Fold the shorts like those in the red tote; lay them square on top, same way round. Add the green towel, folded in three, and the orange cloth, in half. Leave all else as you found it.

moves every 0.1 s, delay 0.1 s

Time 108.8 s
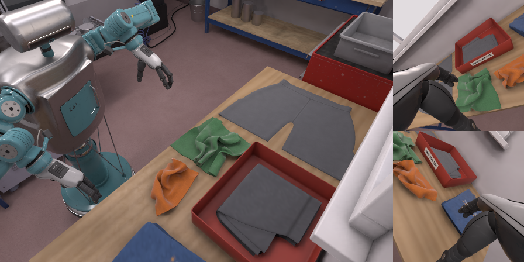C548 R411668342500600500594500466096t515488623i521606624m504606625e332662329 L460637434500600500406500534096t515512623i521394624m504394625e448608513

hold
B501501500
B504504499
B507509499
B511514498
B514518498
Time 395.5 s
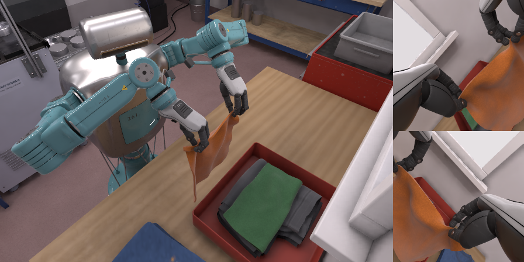C548 R498626352511599492582486445000t519541622i525557625m504556624e412610336 L526626383508599489443514581000t514458623i517443625m504444624e536609470

hold
hold
hold
hold
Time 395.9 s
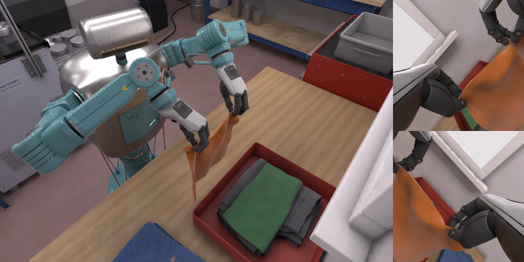C548 R498626352511599492582486445000t519541622i525557625m504556624e412610336 L526626383508599489443514581000t514458623i517443625m504444624e536609470

hold
hold
hold
B501501500
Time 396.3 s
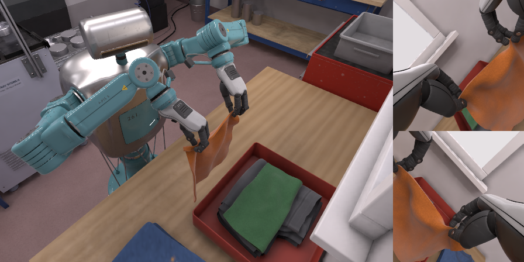C548 R498626352511599492582486445000t519541622i525557625m504556624e412610336 L526626383508599489443514581000t514458623i517443625m504444624e536609470

B505510501
B513523501
B519534502
L505502501499500501500 B521536502
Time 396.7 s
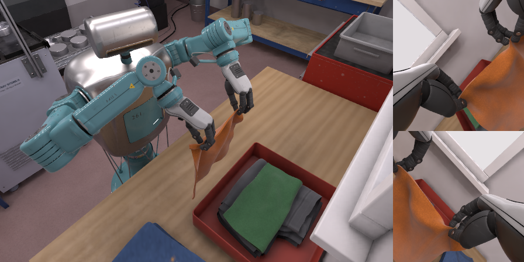C548 R504626354512599492582486445000t519541622i525557625m504556624e417610338 L532626386509599489443514581000t514458623i517443625m504444624e541609472

L501500500 B517530502
B509516501
hold
hold
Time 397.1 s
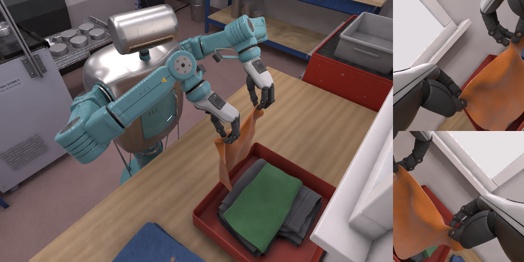C548 R518626359511599492583486446000t519541622i525557625m504556624e432610343 L546626391507599488443514581000t514458623i517443625m504444624e555610478

hold
hold
hold
hold
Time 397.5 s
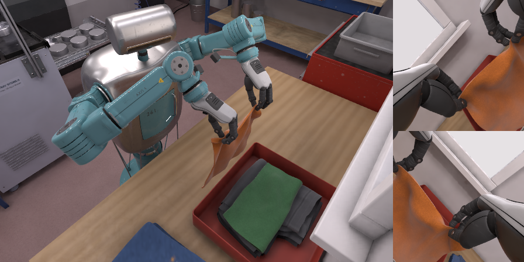C548 R517626358511599492583486446000t519541622i525557625m504556624e431610342 L545626390508599488443514581000t514458623i517443625m504444624e554610477

hold
hold
hold
hold
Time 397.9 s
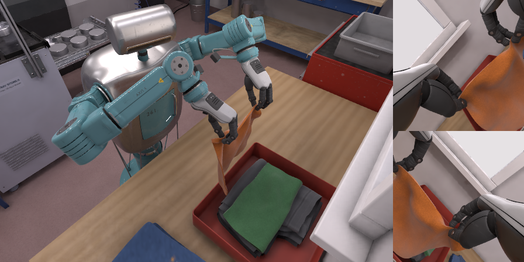C548 R517626358511599492583486446000t519541622i525557625m504556624e431610342 L544626390508599488443514581000t514458623i517443625m504444624e554610477

hold
hold
hold
R506500495500500499500 L506500496500500499500
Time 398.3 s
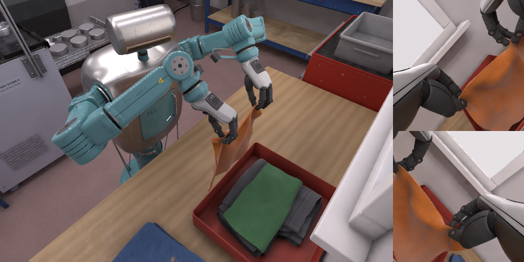C548 R517626358511599492583486446000t519541622i525557625m504556624e431610342 L545626390508599488443514581000t514458623i517443625m504444624e554610478

R513500490499500498500 L513501491
R518501487 L518501487499500498500
R520502485498500498500 L520501485498500498500
R523502483498500497500 L523501483497500498500
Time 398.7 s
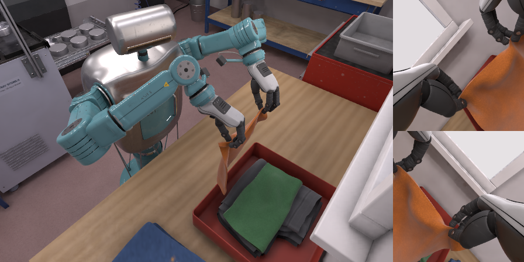C548 R522626354513599491583484446000t519541622i525557625m504556624e433611343 L550626386510599488443516581000t514458623i517443625m504444624e554611476

R526502480498500497500 L527502481497500498500
R530502478498500496500 L531502477496500497500
R533503476497501496500e517504507 L534502475496500497500
R533503475497501496500e519502509 L534503476496500497500
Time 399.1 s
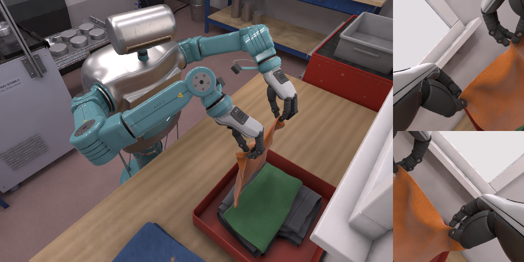C548 R534627345517598488582479446000t519541622i525557625m504556624e439613344 L562627377512598483444521580000t514458623i517443625m504444624e554613472

R532503476497500496500 L532503477496500497500
R530503478498500496500 L530504478496500497500
R528504478498500496500 L528504478497500497500
R526504479498500496500 L526505480497500497500
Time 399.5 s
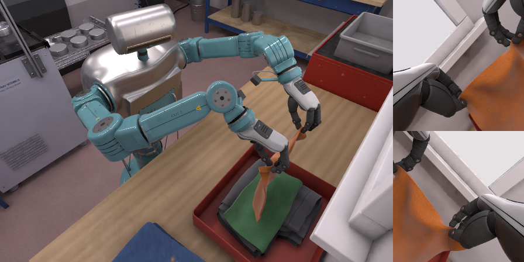C548 R547628335521597485580474446000t518541622i525558625m504556624e448615348 L575628367516597479445526579000t514458623i517443625m504444624e552616465

R524505481497500496500 L524505481496500497500
R521505483497500496500 L522505483
R519505485498500497500 L519505485497500498500
R515505487499500498500i494481492 L515505487
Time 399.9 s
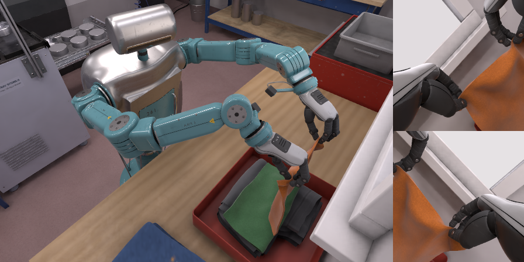C548 R556631327526595482579469447000t518542622i525558625m504556624e455618353 L585631359518595475445530578000t514458623i517443625m504444624e548619457

R513505490499500498500 L512505489498500498500
R510506492 L509505491
R508506494499500499500i500479491 L507506493499500499500
R504503496499500499500 L504504496
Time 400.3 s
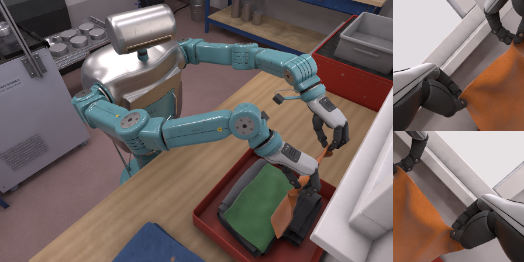C548 R561633323528594482579467448000t515542622i518558625m504556624e461619357 L589633354520594473446533577000t514458623i517443625m504444624e544620451

L502501499
L500499500
R500500500
hold
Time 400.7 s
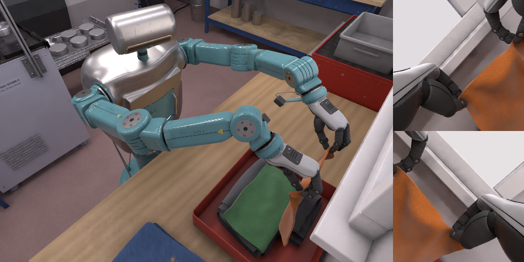C548 R562633322528594481578466448000t516541622i516558625m504556624e462620358 L590634354520594473446534577000t514458623i517443625m504444624e543621449

hold
hold
L500499500
hold
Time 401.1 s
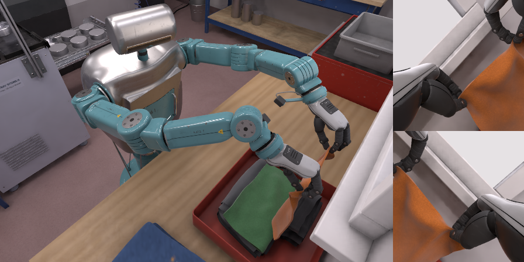C548 R562633322528594481578466448000t516541622i516558625m504556624e462620358 L590634354520594473446534577000t514458623i517443625m504444624e543621449

hold
hold
hold
hold
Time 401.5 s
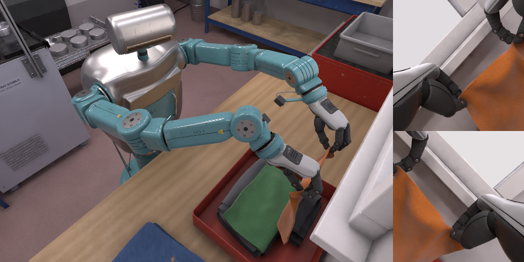C548 R562633322528594481578466448000t516541622i516558625m504556624e462620358 L590633354520594473446534577000t514458623i517443625m504444624e543620449

hold
hold
hold
hold
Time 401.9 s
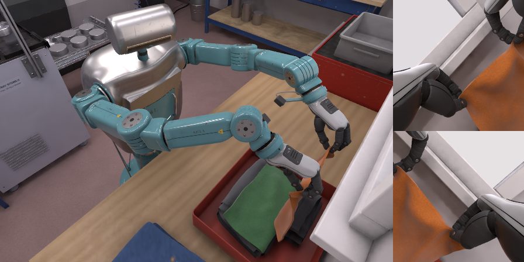C548 R562633322528594481578466448000t516541622i516558625m504556624e462620358 L590633354520594473446534577000t514458623i517443625m504444624e543621449

hold
hold
hold
hold
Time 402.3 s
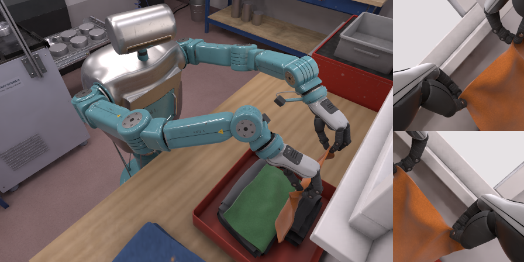C548 R562633322528594481578466448000t516541622i516558625m504556624e462620358 L590633354520594473446534577000t514458623i517443625m504444624e543621449

hold
hold
hold
hold
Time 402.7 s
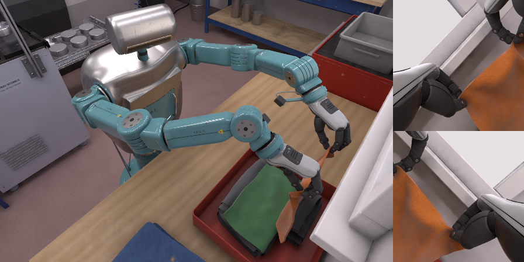C548 R562633322528594481578466448000t516541622i516558625m504556624e462620358 L590633354520594473446534577000t514458623i517443625m504444624e543621449

hold
hold
hold
hold
